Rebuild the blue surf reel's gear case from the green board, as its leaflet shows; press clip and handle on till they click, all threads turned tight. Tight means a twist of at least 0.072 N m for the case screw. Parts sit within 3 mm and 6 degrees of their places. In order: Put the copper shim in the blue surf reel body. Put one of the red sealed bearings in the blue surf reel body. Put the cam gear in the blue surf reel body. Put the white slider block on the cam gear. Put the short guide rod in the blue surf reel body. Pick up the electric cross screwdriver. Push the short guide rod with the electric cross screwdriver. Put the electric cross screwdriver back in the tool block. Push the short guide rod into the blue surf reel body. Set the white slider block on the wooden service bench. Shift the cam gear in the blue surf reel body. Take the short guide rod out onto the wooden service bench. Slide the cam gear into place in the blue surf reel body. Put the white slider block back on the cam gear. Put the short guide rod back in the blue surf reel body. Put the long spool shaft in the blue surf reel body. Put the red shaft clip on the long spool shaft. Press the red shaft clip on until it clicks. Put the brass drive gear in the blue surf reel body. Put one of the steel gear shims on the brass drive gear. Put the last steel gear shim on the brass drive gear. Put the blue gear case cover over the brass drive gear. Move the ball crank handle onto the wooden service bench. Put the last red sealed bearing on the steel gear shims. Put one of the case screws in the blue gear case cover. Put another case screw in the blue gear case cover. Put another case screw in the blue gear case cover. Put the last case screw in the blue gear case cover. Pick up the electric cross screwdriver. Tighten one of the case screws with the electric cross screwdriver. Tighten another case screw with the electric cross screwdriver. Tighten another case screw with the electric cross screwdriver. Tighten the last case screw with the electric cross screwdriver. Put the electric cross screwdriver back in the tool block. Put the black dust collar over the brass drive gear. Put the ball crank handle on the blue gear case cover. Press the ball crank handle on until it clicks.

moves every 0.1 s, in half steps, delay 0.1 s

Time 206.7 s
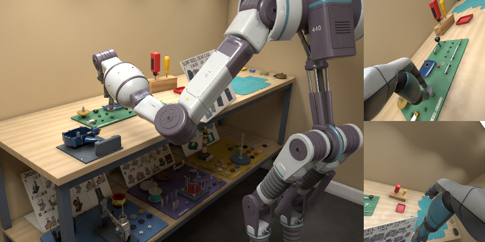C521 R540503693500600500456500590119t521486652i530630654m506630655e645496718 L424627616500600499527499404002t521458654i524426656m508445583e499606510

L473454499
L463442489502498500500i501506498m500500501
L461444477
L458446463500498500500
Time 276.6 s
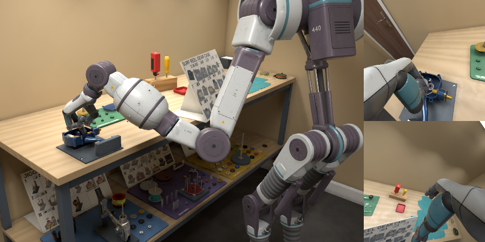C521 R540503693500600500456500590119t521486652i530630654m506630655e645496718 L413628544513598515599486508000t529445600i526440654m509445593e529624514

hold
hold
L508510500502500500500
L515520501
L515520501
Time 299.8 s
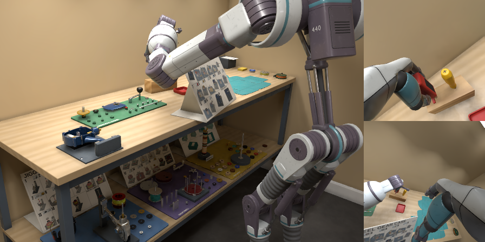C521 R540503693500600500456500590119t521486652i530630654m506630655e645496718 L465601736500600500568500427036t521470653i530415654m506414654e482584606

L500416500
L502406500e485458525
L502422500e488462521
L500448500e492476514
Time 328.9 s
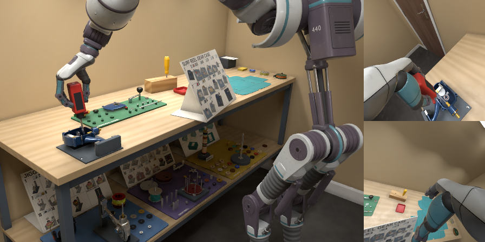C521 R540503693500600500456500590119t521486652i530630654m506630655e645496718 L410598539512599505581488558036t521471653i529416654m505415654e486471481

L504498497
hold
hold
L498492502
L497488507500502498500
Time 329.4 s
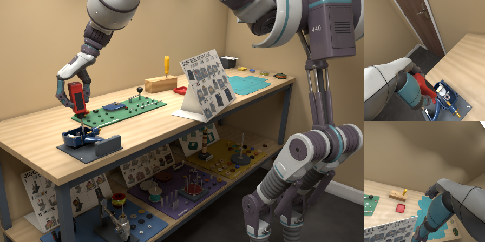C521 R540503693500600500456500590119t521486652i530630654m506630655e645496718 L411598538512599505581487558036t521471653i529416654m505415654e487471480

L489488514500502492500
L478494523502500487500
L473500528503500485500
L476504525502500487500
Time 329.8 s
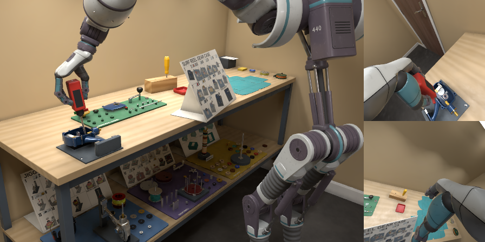C521 R540503693500600500456500590119t521486652i530630654m506630655e645496718 L409596541517598506580483557036t521471653i529416654m505415654e485472482

L487504517501500494500
L497506507
L502506502
L504508501
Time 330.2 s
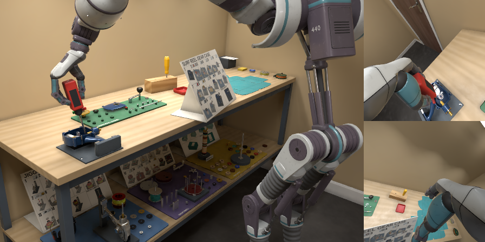C521 R539503693500600500456500590119t521486652i530630654m506630655e645496718 L406597545523597507579478557036t521471653i529416654m505415654e481476484

L504510501
L502510502
L500506500
hold
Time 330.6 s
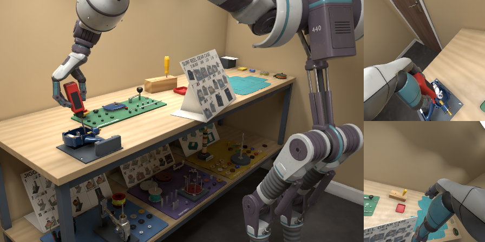C521 R540503693500600500456500590119t521486652i530630654m506630655e645496718 L406600545522597507579478557036t521471653i529416654m505415654e480477484

L502498500
hold
hold
hold
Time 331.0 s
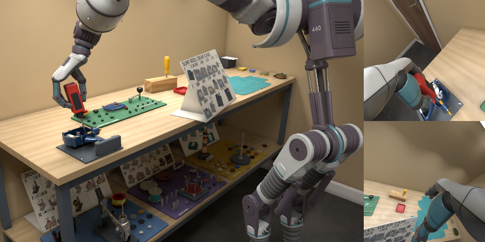C521 R540503693500600500456500590119t521486652i530630654m506630655e645496718 L406600545522597507579478557036t521471653i529416654m505415654e480477484

hold
hold
L502498498
hold
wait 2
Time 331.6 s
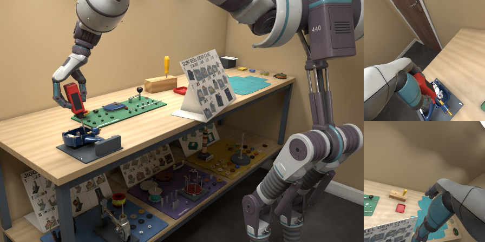C521 R540503693500600500456500590119t521486652i530630654m506630655e645496718 L407600545522597507579478557036t521471653i529416654m505415654e480477484

L502498500
hold
hold
L502496498
hold
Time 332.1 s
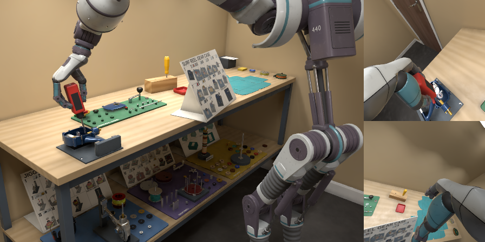C521 R540503693500600500456500590119t521486652i530630654m506630655e645496718 L407600545522597507579478557036t521471653i529416654m505415654e480477484

hold
hold
L502498500
hold
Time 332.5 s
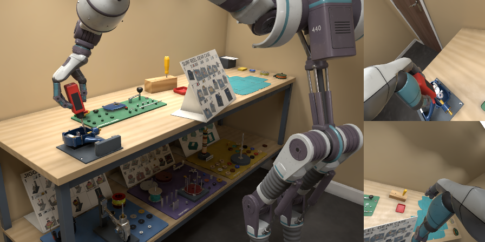C521 R540503693500600500456500590119t521486652i530630654m506630655e645496718 L407600545522597507579478557036t521471653i529416654m505415654e481477484

hold
hold
L502498500
hold
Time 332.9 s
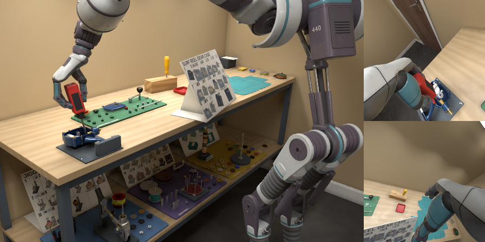C521 R540503693500600500456500590119t521486652i530630654m506630655e645496718 L407600545522597507579478557036t521471653i529416654m505415654e481476484

L502498498
hold
hold
L502496500
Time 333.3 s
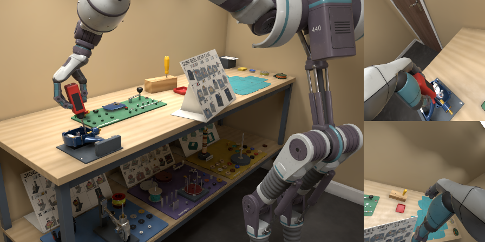C521 R540503693500600500456500590119t521486652i530630654m506630655e645496718 L407600544522597507579478557036t521471653i529416654m505415654e481476484

hold
hold
L502498500
hold
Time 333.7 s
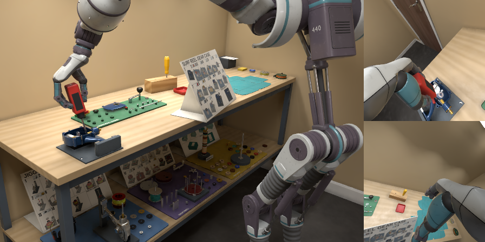C521 R540503693500600500456500590119t521486652i530630654m506630655e645496718 L408600544522597507579478557036t521471653i529416654m505415654e481476484

hold
L500498498t501467490
L502498498
hold
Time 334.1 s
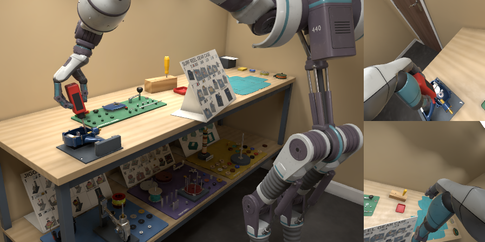C521 R540503693500600500456500590119t521486652i530630654m506630655e645496718 L408600544522597507579478557036t521471653i529416654m505415654e481476484

hold
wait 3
L500494498
L498490498
L495486497
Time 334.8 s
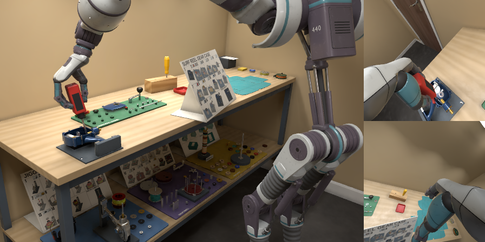C521 R540503693500600500456500590119t521486652i530630654m506630655e645496718 L408600544522597507579478557036t521471653i529416654m505414654e482476484

L495482495502500498500
L488486482505498495500
L479492465510496490500
L469500453515494483500
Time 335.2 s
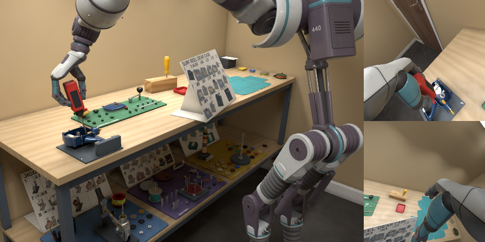C521 R540503693500600500456500590119t521486652i530630654m506630655e645496718 L406597542524597508579476557036t520471653i529416654m505414654e483475483

L459506447517494481500
L455514446516494479500e491540487
L456518449516494479500
L465520458513496485500
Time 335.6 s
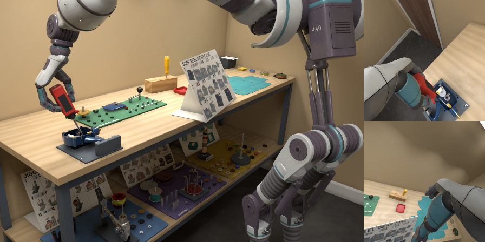C521 R540503693499600500456500590119t521486652i530630654m506630655e645496718 L399599532537591521571458556036t520471653i529416654m505414654e482480480

L477518468511498492500
L490514481
L501512494500500500500
L504508499
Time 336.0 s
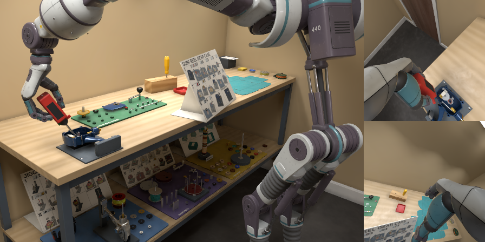C521 R540503693500600500456500590119t521486652i530630654m506630655e645496718 L394603525544585529566447554036t520471653i529416654m505414654e480486480

L502504500
hold
hold
L502498500
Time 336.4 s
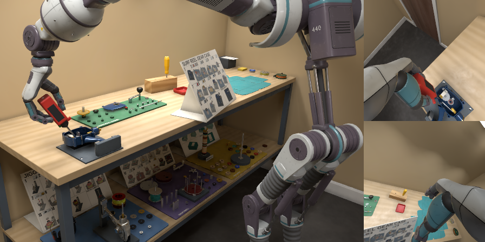C521 R540503693500600500456500590119t521486652i530630654m506630655e645496718 L394604526544585529566448554036t520471653i529416654m505414654e480487480

hold
hold
L500498500
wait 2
L500498502500502498500
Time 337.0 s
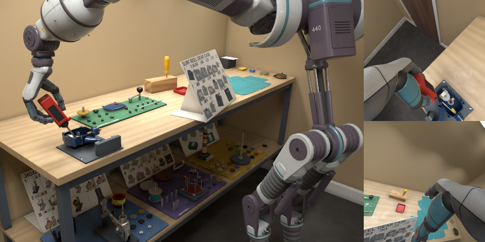C521 R540503693500600500456500590119t521486652i530630654m506630655e645496718 L394605526544585529566448554036t520471653i529416654m505414654e480487480

L499498504502502498500
L499498504
L501498504
Lt503466490
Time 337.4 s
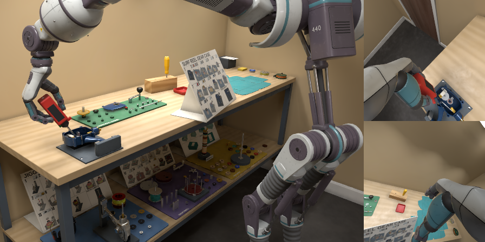C521 R540503693500600500456500590119t521486652i530630654m506630655e645496718 L394605526545585529566447553036t520471653i529416654m505414654e479487480

hold
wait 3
L500500500
hold
hold
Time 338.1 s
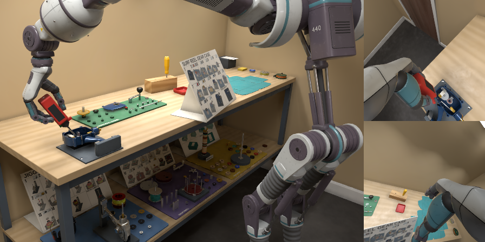C521 R540503693500600500456500590119t521486652i530630654m506630655e645496718 L394605527545585529566447553036t520471653i529416654m505414654e479487480

hold
hold
L500500498
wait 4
L502500500
hold
L500498500
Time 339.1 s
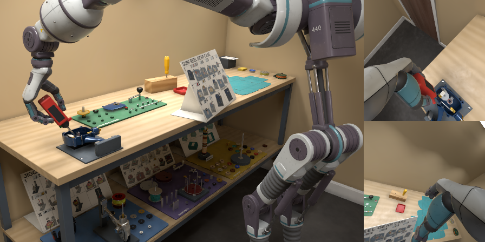C521 R540503693500600500456500590119t521486652i530630654m506630655e645496718 L394605526545584529566447553036t520471653i529416654m505414654e479488481

hold
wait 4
L502496502498498502500
L504494501
hold
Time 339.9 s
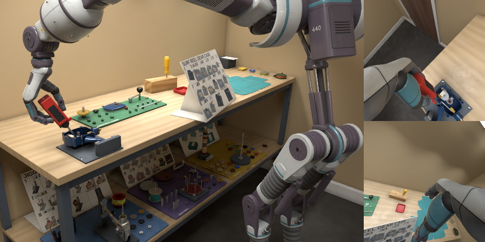C521 R540503693500600500456500590119t521486652i530630654m506630655e645496718 L394605527544585529566447554036t520471653i529416654m505414654e479487481

L502496500
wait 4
Lt504466490m501513496
hold
L502498502
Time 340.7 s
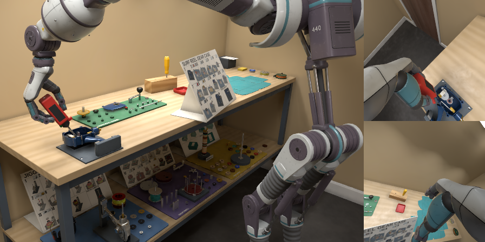C521 R540503693500600500456500590119t521486652i530630654m506630655e645496718 L395605527544585529566448554036t521471653i529416654m505414654e480487480

hold
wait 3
L500498502
hold
L502498502
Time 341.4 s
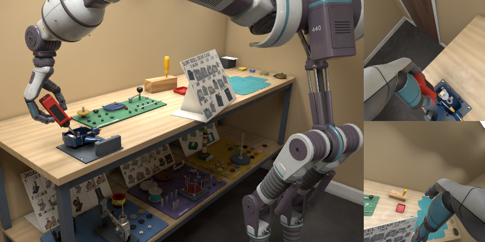C521 R540503693500600500456500590119t521486652i530630654m506630655e645496718 L395605527544585529566448554036t521471653i529416654m506414654e480486480

hold
hold
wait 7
L502498502
hold
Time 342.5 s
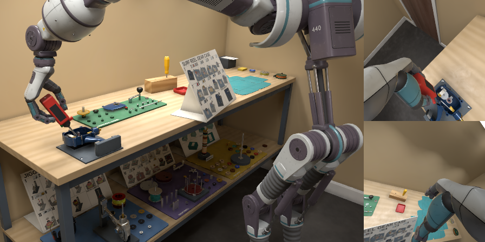C521 R540503693500600500456500590119t521486652i530630654m506630655e645496718 L396605527544585529566448554036t521471653i529416654m506414654e480486480

hold
hold
L500498502
hold
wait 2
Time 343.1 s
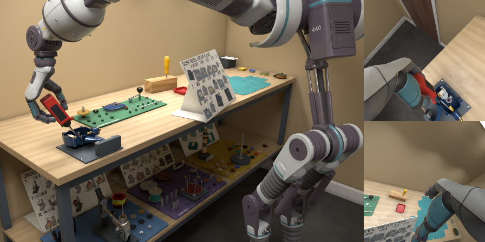C521 R540503693500600500456500590119t521486652i530630654m506630655e645496718 L396605528544585529566448554036t521471653i529416654m506414654e480486480

hold
hold
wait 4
L502496502
hold
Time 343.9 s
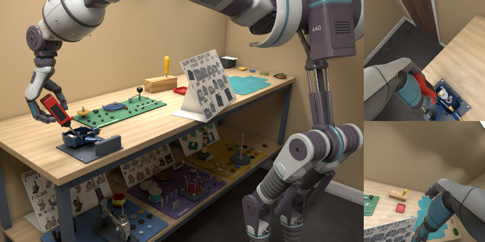C521 R540503693500600500456500590119t521486652i530630654m506630655e645496718 L396605528544585529566448554036t521471653i529416654m506414654e480486480

hold
hold
hold
L500498502
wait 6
L502498500
hold
hold
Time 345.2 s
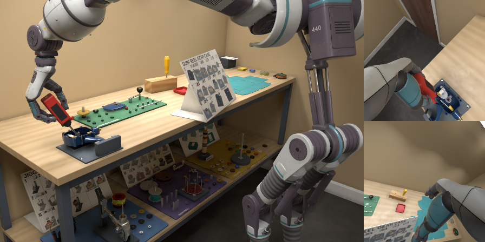C521 R540503693500600500456500590119t521486652i530630654m506630655e645496718 L396605528544585529566448554036t521471653i529416654m506414654e480486480

L500498502
hold
L502500502
hold
L502498502
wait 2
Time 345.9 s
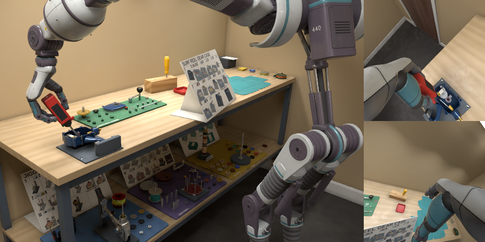C521 R540503693500600500456500590119t521486652i530630654m506630655e645496718 L396605528544585528566448554036t521471653i529416654m506414654e480486480

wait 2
L500498500
L500496502
hold
L502494502502500502500
L504492499503500504500
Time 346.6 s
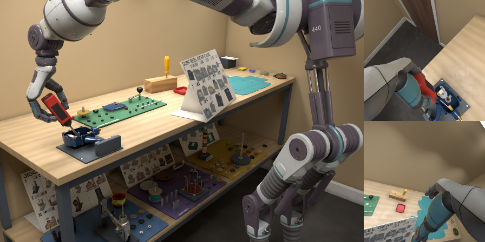C521 R540503693500600500456500590119t521486652i530630654m506630655e645496718 L396604529543586529567448554036t521471653i529416654m506414654e480485480

L506492499501498504500
L504494501501498504500
L504494501
L504494501502500502500
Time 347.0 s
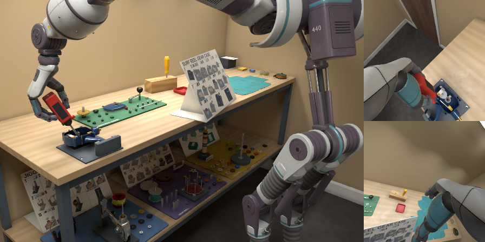C521 R540503693500600500456500590119t521486652i530630654m506630655e645496718 L397603528541587529568450554036t521471653i529416654m506414654e482484479

L504494501503500504500
L504494501
L504494501500498502500
L504494501501498504500
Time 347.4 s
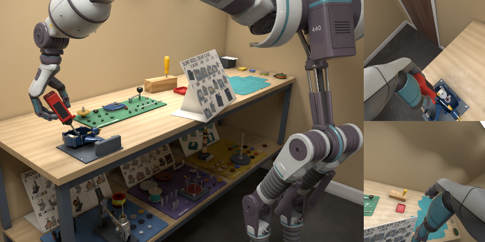C521 R540503693500600500456500590119t521486652i530630654m506630655e645496718 L398603529539587529569451554036t521471653i529416654m506414654e483482478

L504494501
L504494501501500504500
L504494501
L504494501503498504500
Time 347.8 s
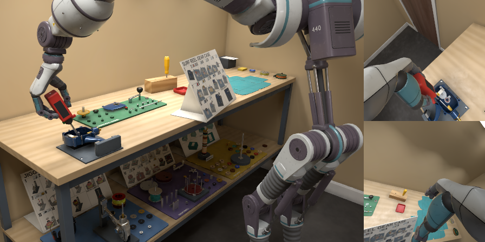C521 R540503693500600500456500590119t521486652i530630654m506630655e645496718 L398602529536589529570454555036t521471653i529416654m506414654e484481478

L504496501
L504496501502500502500
L504494501500500502500
hold
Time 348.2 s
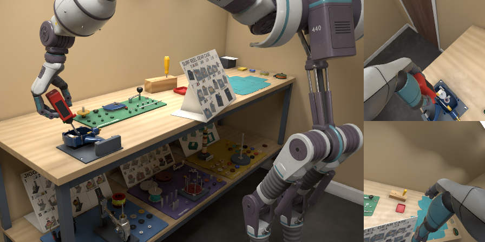C521 R540503693500600500456500590119t521486652i530630654m506630655e645496718 L399601529534589530571455554036t521471653i529416654m506414654e485479477

hold
L502498500502500500500
Lt505466489
hold
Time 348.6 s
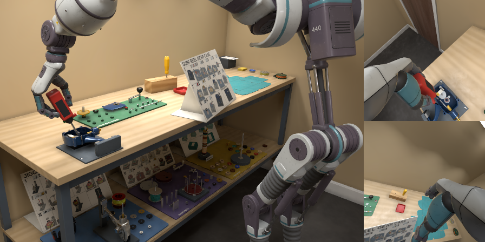C521 R540503693500600500456500590119t521486652i530630654m506630655e645496718 L399601529533589530571455555036t521471653i529416654m506414654e486479477

hold
L500500500
L500502498504500499500
L499504496
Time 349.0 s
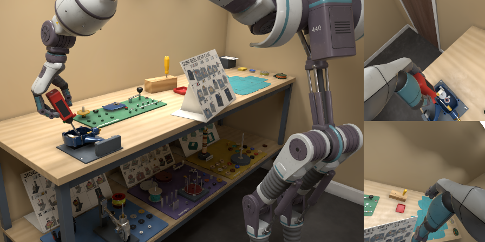C521 R540503693500600500456500590119t521486652i530630654m506630655e645496718 L399601529533589530571455554036t522471653i529416654m506415654e486479477

L499504496504498499500
L499504496
L499504496504500499500
L500504498t502466489m500512496
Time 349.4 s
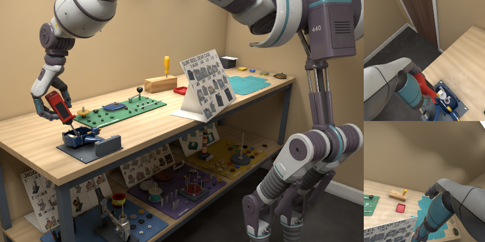C521 R540503693500600500456500590119t521486652i530630654m506630655e645496718 L399603528533589532571454554036t522471653i529415654m506415654e486480476

L500502498504500499500
L499500496
L499500496
L500500498
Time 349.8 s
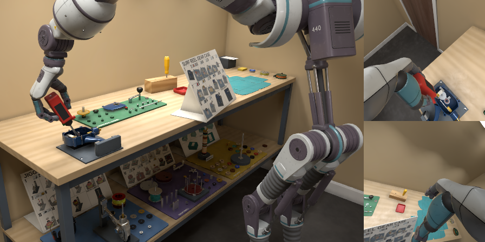C521 R540503693500600500456500590119t521486652i530630654m506630655e645496718 L399604527533588534571453553036t522471653i529416654m505415654e486481476

L500500498
L500498498
L500498498
L499496496
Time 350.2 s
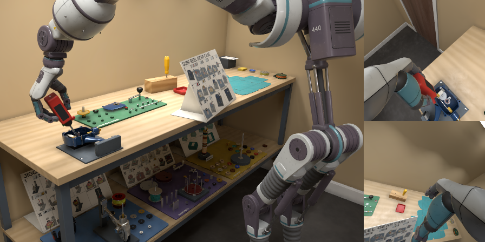C521 R540503693500600500456500590119t521486652i530630654m506630655e645496718 L399604527533588534570453553036t522471653i529416654m505415654e486481476

L502496498
hold
L502498500
hold
hold
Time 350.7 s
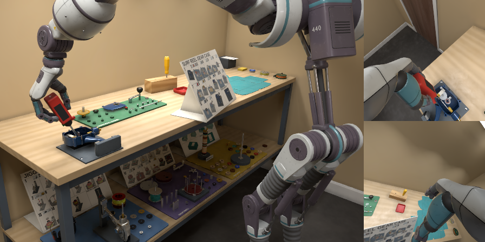C521 R540503693500600500456500590119t521486652i530630654m506630655e645496718 L399604526533588534570453553036t522471653i529416654m505415654e486481476

hold
L504498497500498502500
L505498495503498506500
L505496495
hold
